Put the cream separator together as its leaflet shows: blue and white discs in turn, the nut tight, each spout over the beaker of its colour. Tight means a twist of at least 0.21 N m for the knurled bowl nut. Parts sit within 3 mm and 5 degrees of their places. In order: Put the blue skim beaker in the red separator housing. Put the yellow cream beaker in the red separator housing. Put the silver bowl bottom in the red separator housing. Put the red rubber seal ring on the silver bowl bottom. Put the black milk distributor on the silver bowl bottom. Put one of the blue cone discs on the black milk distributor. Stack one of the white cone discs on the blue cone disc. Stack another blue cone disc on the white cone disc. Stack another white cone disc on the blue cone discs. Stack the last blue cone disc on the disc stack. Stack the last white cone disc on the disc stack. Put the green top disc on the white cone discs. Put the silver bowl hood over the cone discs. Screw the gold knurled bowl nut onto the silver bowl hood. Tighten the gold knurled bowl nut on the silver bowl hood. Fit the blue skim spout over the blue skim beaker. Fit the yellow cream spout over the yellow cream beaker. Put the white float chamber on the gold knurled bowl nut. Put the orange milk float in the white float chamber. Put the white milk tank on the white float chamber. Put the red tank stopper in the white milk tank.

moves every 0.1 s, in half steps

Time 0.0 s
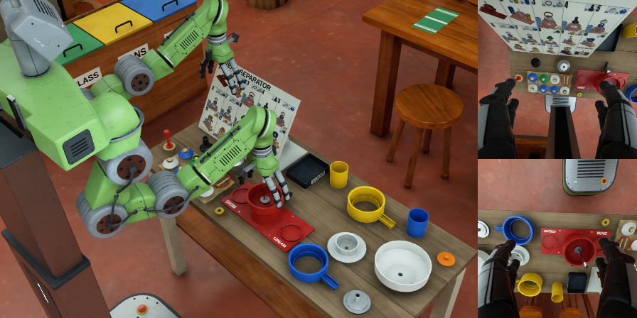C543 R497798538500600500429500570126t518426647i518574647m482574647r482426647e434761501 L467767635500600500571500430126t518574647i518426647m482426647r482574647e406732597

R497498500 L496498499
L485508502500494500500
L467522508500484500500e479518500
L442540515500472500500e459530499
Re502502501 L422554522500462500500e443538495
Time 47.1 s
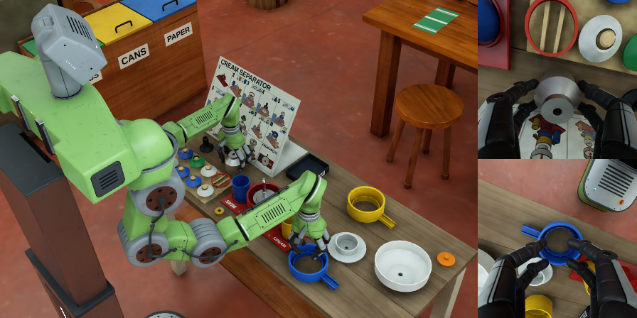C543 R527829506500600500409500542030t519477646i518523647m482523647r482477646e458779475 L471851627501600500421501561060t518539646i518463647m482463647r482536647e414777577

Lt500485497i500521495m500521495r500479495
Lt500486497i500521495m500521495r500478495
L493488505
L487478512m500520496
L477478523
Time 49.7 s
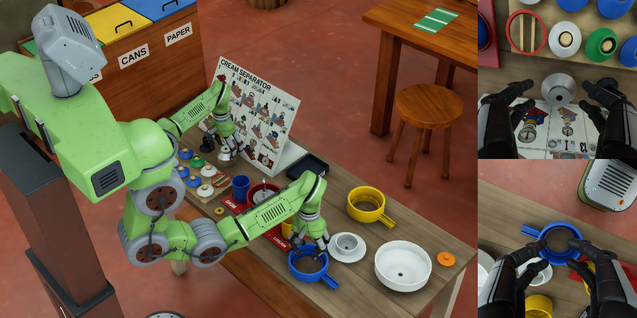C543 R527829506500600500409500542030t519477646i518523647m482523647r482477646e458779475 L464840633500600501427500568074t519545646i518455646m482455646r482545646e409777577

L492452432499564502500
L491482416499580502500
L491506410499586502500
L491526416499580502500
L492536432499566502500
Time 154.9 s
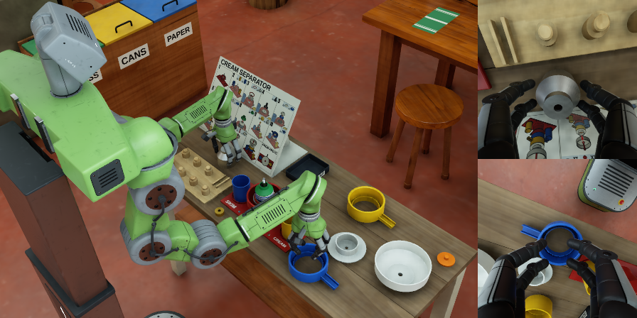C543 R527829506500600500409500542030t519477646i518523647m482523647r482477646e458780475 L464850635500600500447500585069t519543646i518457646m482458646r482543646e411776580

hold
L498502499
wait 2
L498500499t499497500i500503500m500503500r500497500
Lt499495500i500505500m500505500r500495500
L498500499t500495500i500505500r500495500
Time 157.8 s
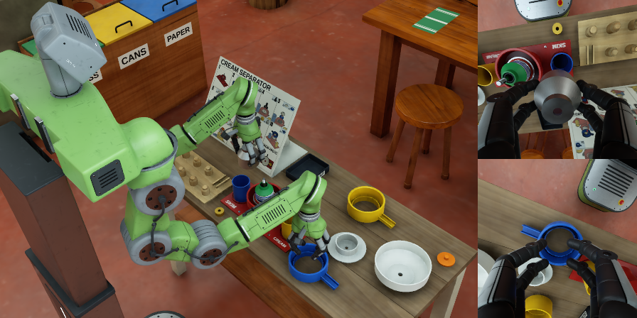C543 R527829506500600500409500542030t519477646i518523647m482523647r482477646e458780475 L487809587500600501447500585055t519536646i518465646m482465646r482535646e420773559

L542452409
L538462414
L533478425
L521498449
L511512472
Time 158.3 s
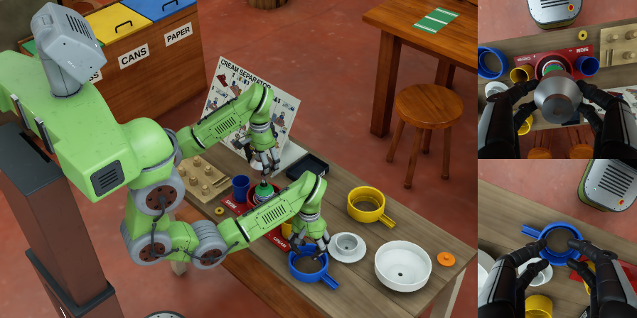C543 R527829506500600500409500542030t519477646i518523647m482523647r482477646e458780475 L497802568500600500447500585055t519536646i518465646m482465646r482535646e427767552

L502514489
hold
hold
hold
hold
hold
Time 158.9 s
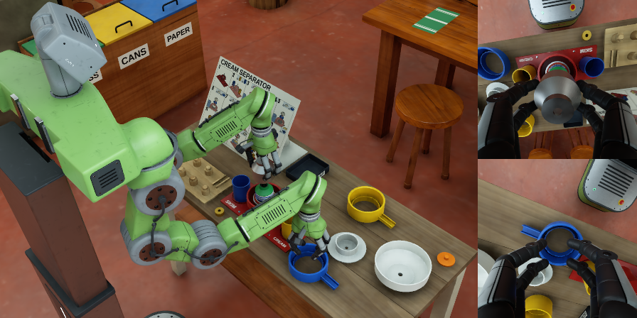C543 R527829506500600500409500542030t519477646i518523647m482523647r482477646e458780475 L498804566500600500447500585055t519536646i518465646m482465646r482535646e427768551

hold
hold
hold
L495496503
hold
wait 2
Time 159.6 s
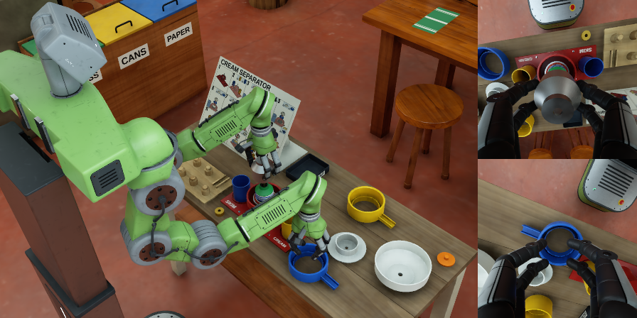C543 R527829506500600500409500542030t519477646i518523647m482523647r482477646e458780475 L497804567500600500447500585055t519536646i518465646m482465646r482535646e427768551

L498508499
L498520499
L497538500
L497548500
L497556500
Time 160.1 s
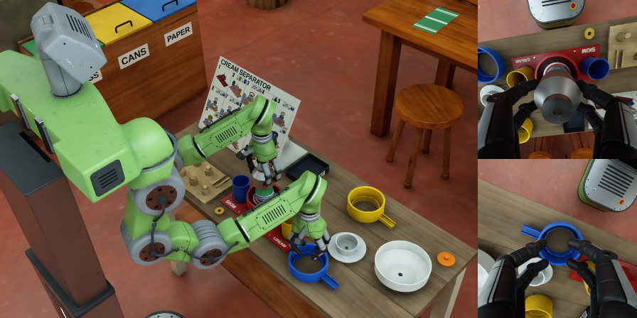C543 R527829506500600500409500542030t519477646i518523647m482523647r482477646e458780475 L498812567500600500447500585055t519536646i518465646m482465646r482535646e426773551

L497556500
L497548500
L496538499
L496532499
L496528499
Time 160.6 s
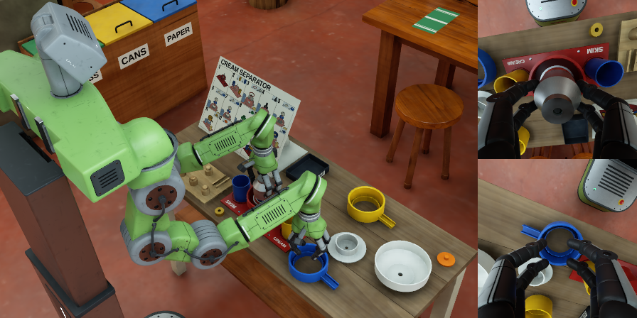C543 R527829506500600500409500542030t519477646i518523647m482523647r482477646e458780475 L498824567500600500447500585055t519536646i518465646m482465646r482535646e424777551

L497524500i501520496m501520496r501480495
L497520500
Li501520496m501520496r501480495
L497502500i501520496m501520496r501480495
Li501520496m501520496r501480496
Li501520496m501520496r501481496
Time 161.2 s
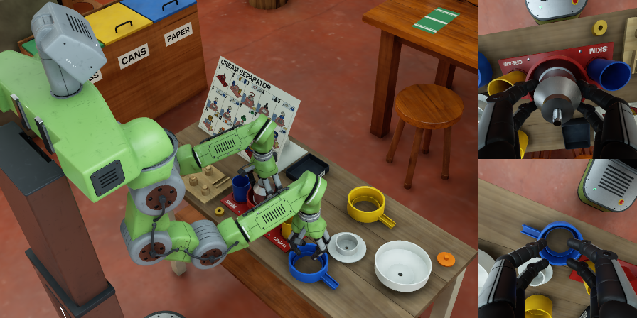C543 R527829506500600500409500542030t519477646i518523647m482523647r482477646e458780475 L498828567500600500447500585055t519536646i518465646m482465646r482535646e423778551

Lt499489498i501515497m501515497r501485497
L497498500t500496499i500505499m500505499r500495499
L497500500t500501500i500499500m500499500r500501500
Lt500501500i500499500m500499500r500501500
Lt500502500i500499500m500499500r500502500
Lt500502500i500498500m500498500r500502500
L497494500t500506500i500494500m500494500r500506500
L497476500i500493500m500493500r500507500
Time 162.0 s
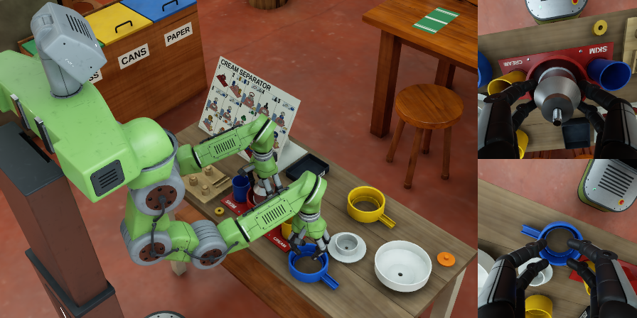C543 R527829506500600500409500542030t519477646i518523647m482523647r482477646e458780475 L498828567500600500447500585064t519540646i518461646m482461646r482539646e423778551

L493458499i500495500
L478452489500498500500
L457460476502496501500m500499500
L430482468502492501500
L407506467499490502500
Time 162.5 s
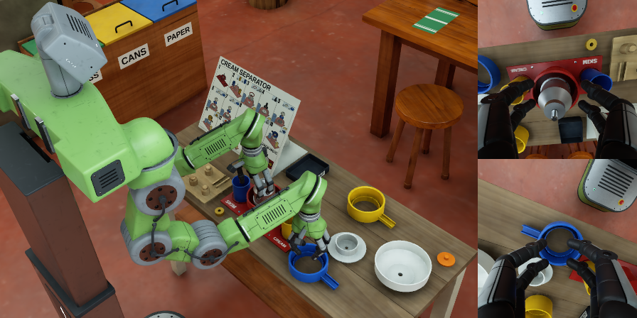C543 R527829506500600500409500542030t519477646i518523647m482523647r482477646e458780475 L488819562501600501444500583072t519544646i518456646m482456646r482544646e418780548

L395532483499488502500
L395548504499488502500
L403562527500488503500
L415568540500488503500
L434572546499490502500
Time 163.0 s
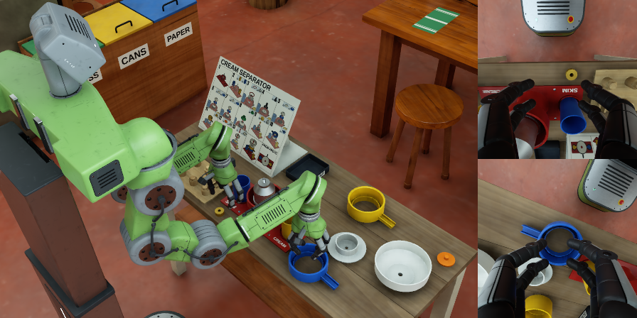C543 R527829506500600500409500542030t519477646i518523647m482523647r482477646e458780475 L464832566500600500435500576072t519544646i518456646m482456646r482544646e395792546

L449570543500494500500
L467558529502496501500
L483542514
L493522505
L497508500
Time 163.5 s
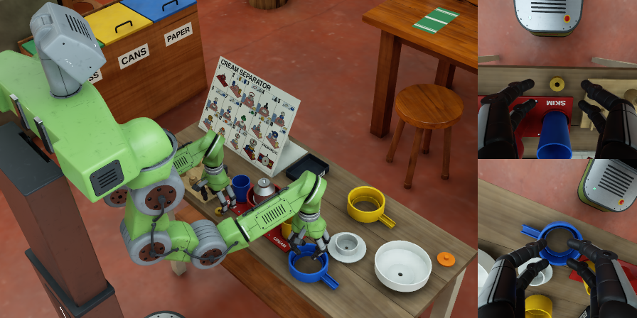C543 R527829506500600500409500542030t519477646i518523647m482523647r482477646e458780475 L458844572499600500434499575072t519544646i518456646m482456646r482544646e388795545

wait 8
L498500499
hold
hold
hold
L498504499t499494500i500506500m500506500r500494500
L498510499t499489500i500512500m500512500r500488500
L497514500t500488500i500512500m500512500r500488500
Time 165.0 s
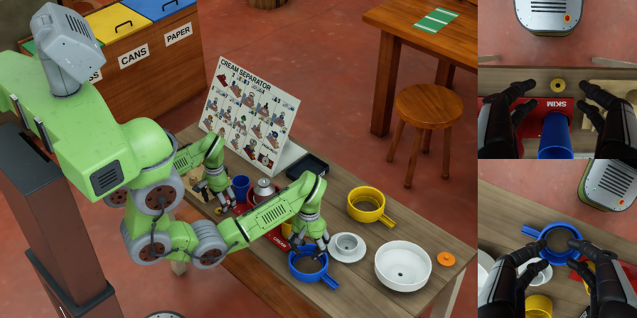C543 R527829506500600500409500542030t519477646i518523647m482523647r482477646e458780475 L459845571499600500434499575066t519541646i518459646m482459646r482541646e388795545

L499514502t500488500i500512500m500512500r500488500
L497514500t500488500i500511500m500512500r500489500
L497514500t500489500i500511500m500511500r500489500
L497514500t500493498i500512497m500511497r500488497
L498514499t500499500i500500501m500501500r500499500
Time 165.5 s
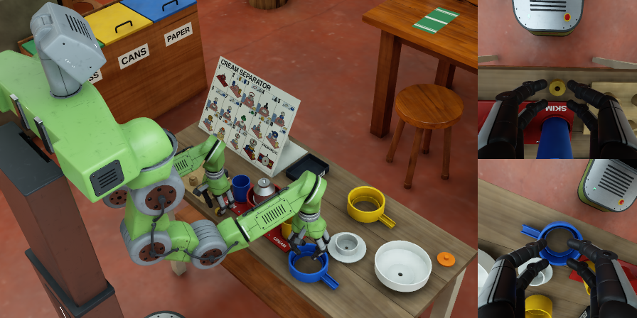C543 R527829506500600500409500542030t519477646i518523647m482523647r482477646e458780475 L458849571499600501434499575027t518521646i518478646m482478646r482522646e387796545

L498516499t500500501i500500501m500500501r500500501
L498518499t500488496i500516495m500516495r500484495
L497520500t500499501i500501501m500500501r500500501
L497520500498498499500t500494498i500510497m500509497r500491497
Lt500506502i500493503m500493503r500508503
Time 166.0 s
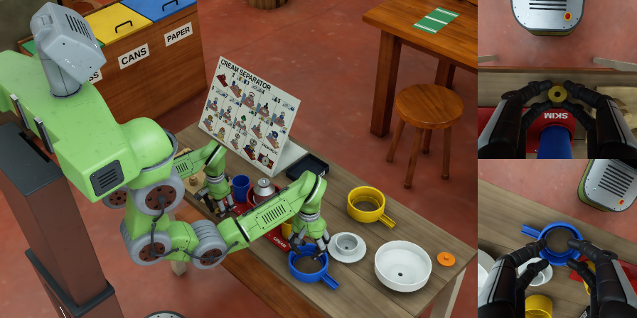C543 R527829506500600500409500542030t519477646i518523647m482523647r482477646e458780475 L458854571499600500433500574015t518516645i518485645m482485645r482515645e387796545

Lt500504501m500495502r500505502
L498500499r500507502
L498500499r500503501
Lt500498500i500503500m500503500r500498500
L497500500t500496500i500505500m500505500r500495500
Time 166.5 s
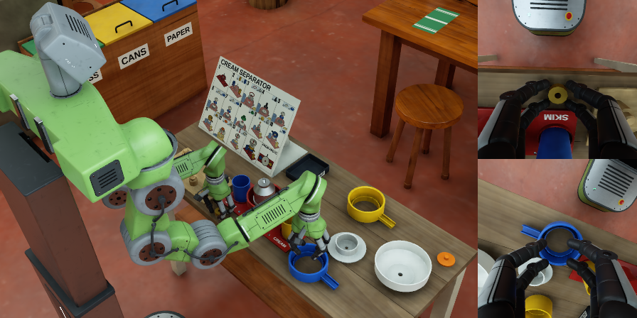C543 R527829506500600500409500542030t519477646i518523647m482523647r482477646e458780475 L458855571500600500433500574023t518520646i518481647m482481647r482520647e387796545

L497502500t500496500i500505500m500505500
Lt500496500i500505500m500505500r500495500
Lt500496500i500505500m500505500r500495500
Lt500496500i500506500m500505500r500495500
Lt500496500i500506500m500503500r500495500
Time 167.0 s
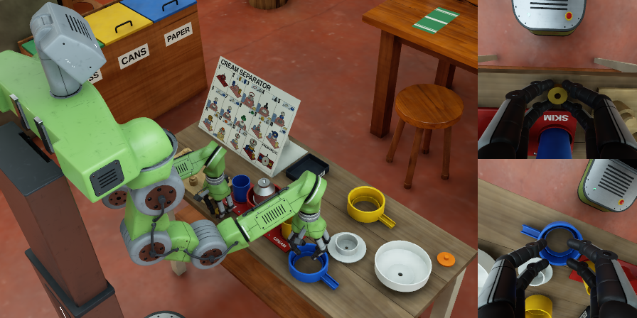C543 R527829506500600500409500542030t519477646i518523647m482523647r482477646e458780475 L458855571500600500433500574010t518514647i518487647m482487647r482514647e386796545

Lt500497498i500506497m500506497r500494497
Lt500490496i500515493m500515493r500485493
Lt500485492i500523487m500524487r500477488
L500496500t500484492i500523487r500477488
L500484500t499487494
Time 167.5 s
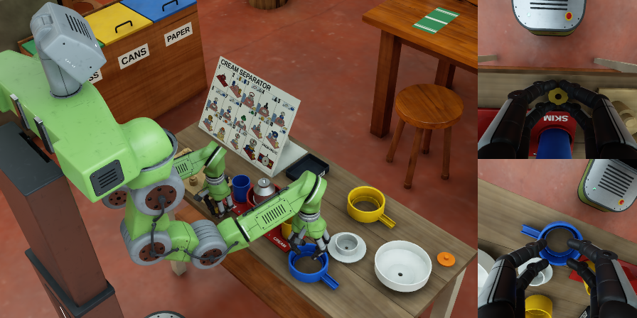C543 R527829506500600500409500542030t519477646i518523647m482523647r482477646e458780475 L458855571500600500433500574001t519509644i518492645m482492645r482511645e386796545

L503466500501496498500
L513440498501486498500t499489494
L524418497500474500500
L539404494500460500500
L549402492500446500500
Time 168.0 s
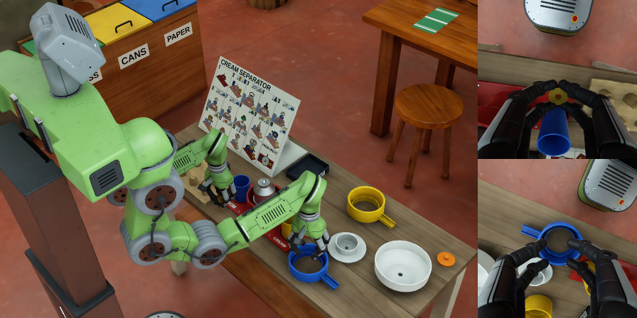C543 R527829506500600500409500542030t519477646i518523647m482523647r482477646e458780475 L463839571501600500421500562001t519509644i518492645m482493645r482511645e392794546

L558404492499436502500
L565406493499430502500
L570412492500426500500
L573414489502422501500
L574420491500418500500
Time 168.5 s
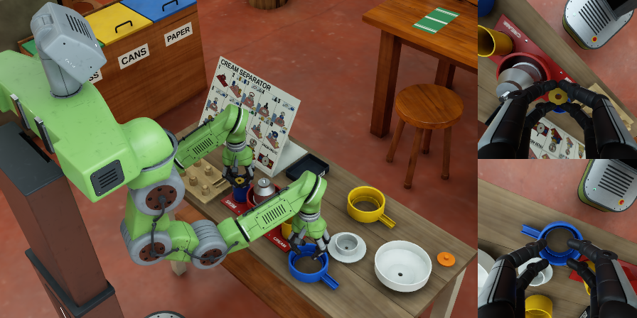C543 R527829506500600500409500542030t519477646i518523647m482523647r482477646e458780475 L480817569500600501400500504000t520509644i518492645m482493644r482511645e411782550

L576428489500416500500
L569450491500424500500e567446508
L558472492501436498500e551460505
L536498495500458497500e527482502
L518514497500476497500e510498501
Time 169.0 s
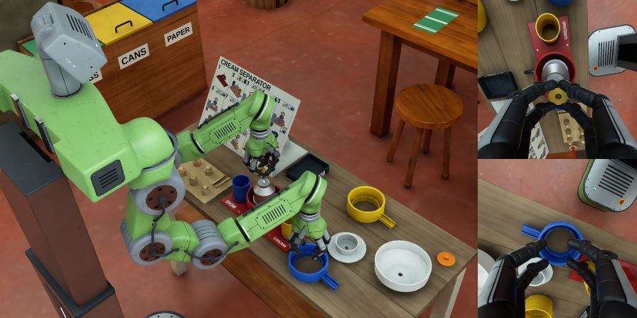C543 R527829506500600500409500542030t519477646i518523647m482523647r482477646e458780475 L496806567499600500414499448000t520508644i518492645m482493644r482511645e426768551

L503516500e500506500
hold
hold
hold
hold
hold
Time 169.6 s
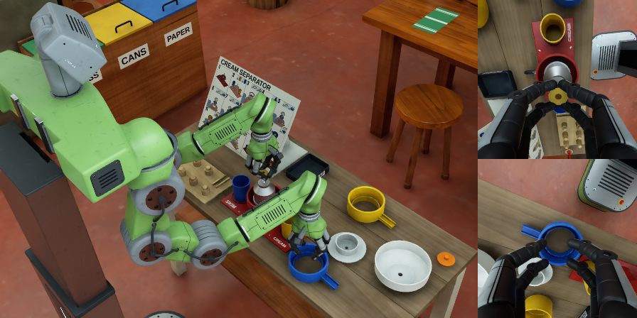C543 R527829506500600500409500542030t519477646i518523647m482523647r482477646e458780475 L498809567499600500418500443000t520508644i518492645m482493644r482511645e426769551

hold
L497500500500492500500
L497502500500484500500
L498502499500474500500
L498500499501470498500
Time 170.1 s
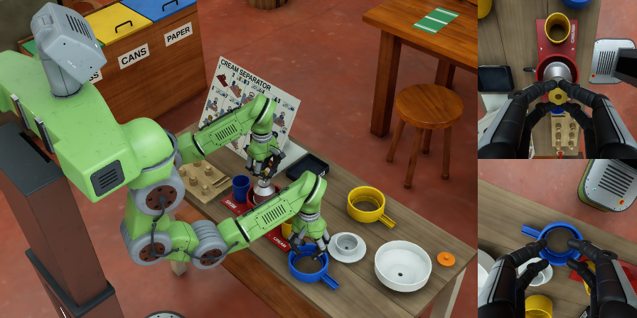C543 R527829506500600500409500542030t519477646i518523647m482523647r482477646e458780475 L498810566499600500426499433000t520508644i518492645m482493644r482511645e426770551

L497500500501466498500
L497500500500464500500
L497500500500464500500
L497502500500466500500
L497502500500472500500
